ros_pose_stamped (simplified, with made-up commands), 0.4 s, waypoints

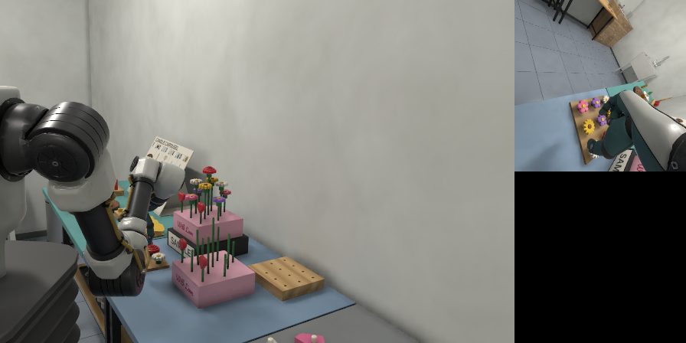R 520 -161 120, 18 -5 -98, 36 93 2, 33, tips 15 14 124, 15 80 125, 6 44 74, -10 40 66, -21 39 60. Base. Camera -632 -452 587, 98 -3 -22, -2 -100 5
pose: {position: {x: 0.5199, y: -0.1606, z: 0.1205}, orientation: {x: 0.181, y: 0.979, z: -0.006, w: 0.094}}
gripper: {position: 0.0328}
thumb: {thumb_x: 0.0149, thumb_y: 0.0138, thumb_z: 0.1242}
index: {index_x: 0.0151, index_y: 0.0796, index_z: 0.1250}
middle: {middle_x: 0.0063, middle_y: 0.0436, middle_z: 0.0738}
ring: {ring_x: -0.0097, ring_y: 0.0401, ring_z: 0.0659}
little: {little_x: -0.0213, little_y: 0.0388, little_z: 0.0595}
base: {forward: 0.0000, left: 0.0000, turn_left: 0.000}

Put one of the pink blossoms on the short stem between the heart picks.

pose: {position: {x: 0.5331, y: -0.0919, z: 0.0641}, orientation: {x: 0.057, y: 0.990, z: -0.007, w: 0.132}}
gripper: {position: 0.0326}
thumb: {thumb_x: 0.0151, thumb_y: 0.0145, thumb_z: 0.1241}
index: {index_x: 0.0151, index_y: 0.0797, index_z: 0.1250}
middle: {middle_x: 0.0063, middle_y: 0.0436, middle_z: 0.0739}
ring: {ring_x: -0.0097, ring_y: 0.0401, ring_z: 0.0660}
little: {little_x: -0.0207, little_y: 0.0392, little_z: 0.0596}
